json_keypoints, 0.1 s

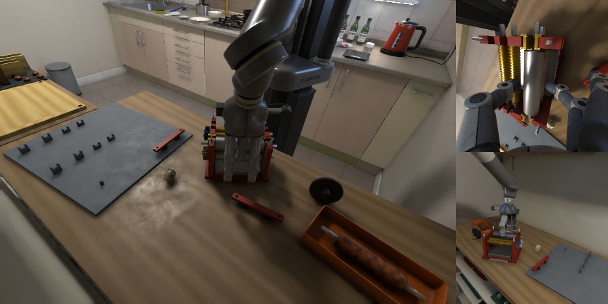R 439 313 115, -21 -30 -93, 51 78 -36, 50, tips 0 -37 175, 30 111 167, 0 36 178, -30 111 167. Base. Camera 745 682 480, -45 -62 -65, -84 54 7
{"arm": {"points": [463.8, 349.1, 226.5, 420.8, 286.0, 127.5, 456.3, 340.8, 102.0], "thumb": [0.0, -37.2, 175.3], "index": [30.3, 111.4, 167.1], "middle": [0.0, 36.2, 177.8], "ring": [-30.3, 111.1, 167.2]}, "base": [0.0, 0.0, 0.000]}

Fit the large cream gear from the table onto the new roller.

{"arm": {"points": [463.8, 349.7, 228.3, 420.5, 286.1, 129.6, 456.6, 341.9, 103.6], "thumb": [0.0, -37.8, 175.2], "index": [30.3, 123.2, 157.8], "middle": [0.0, 36.9, 177.4], "ring": [-30.3, 123.1, 158.7]}}
